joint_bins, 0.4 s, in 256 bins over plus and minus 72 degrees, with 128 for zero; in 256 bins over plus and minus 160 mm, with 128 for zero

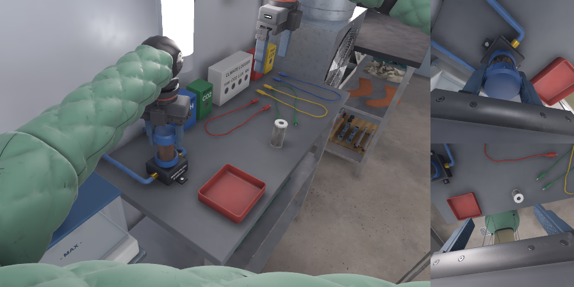R joints 88 46 -74 123 -84 103 -103, 625 -145 279, 0 0 -100, 0 -100 0, 110. L joints 86 37 -91 105 85 -87 5, 755 90 105, 0 0 -100, -89 -45 0, 55. Torso joints 653. Base. Camera 355 484 562, 42 -65 -64, -81 -58 6

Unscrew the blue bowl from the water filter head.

128 128 128 128 128 128 128 255 126 128 130 128 127 126 211 101 128 128 128 128
